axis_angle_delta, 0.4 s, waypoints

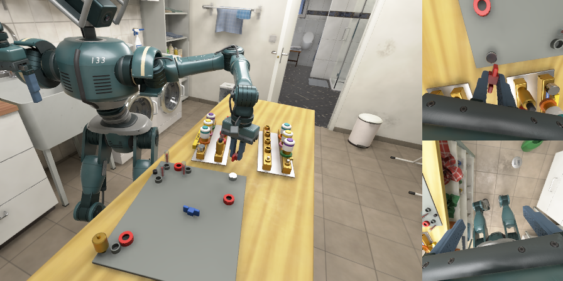R 347 -63 1152, 0 0 -100, 0 -100 0, 110. L 264 553 961, 1 -1 -100, -52 -85 0, 17. Base. Camera 870 473 1383, -85 -1 -52, -5 100 6

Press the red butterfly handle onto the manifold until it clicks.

right position: 0.0 0.0 0.0
left position: -4.4 9.1 0.1; rotation: 0.02 0.01 1.00 12.4; gripper: 0.0
base: 0.0 0.0 0.0
